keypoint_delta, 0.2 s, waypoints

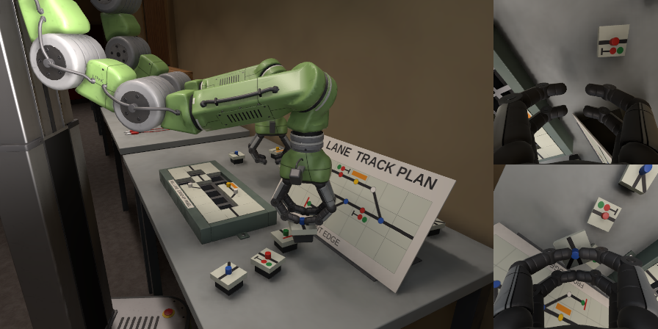R 107 334 589, 1 100 0, -94 1 34, 6, tips 18 -11 131, 18 11 131, -18 6 130, -18 -6 130. L 66 345 955, -1 100 -1, 100 1 2, 24, tips 18 20 130, 18 -20 130, -18 -19 130, -18 19 130. Base. Camera 423, -1 34 94, 100 2 0

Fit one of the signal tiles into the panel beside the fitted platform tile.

R461498547492499505503499497t500506497i500490494m500493496r500508496 L530500534507499500498500504t500501500i500500500m500500500r500499500 B500500500
